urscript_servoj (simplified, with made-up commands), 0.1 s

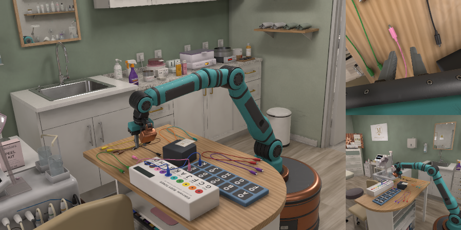R joints 9 28 68 -11 85 -82, 911 -180 87, -5 -19 -98, -96 27 0, 28. Base. Camera 1858 1048 740, -65 -69 -32, -71 70 -6
servoj([0.1574, 0.4858, 1.1904, -0.2000, 1.4825, -1.4293])
rq_move(191)
set_base([0.000, 0.000, 0.0000])

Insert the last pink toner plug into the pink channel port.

servoj([0.1676, 0.5016, 1.1875, -0.3243, 1.4304, -1.6005])
set_base([0.000, 0.000, -0.0001])
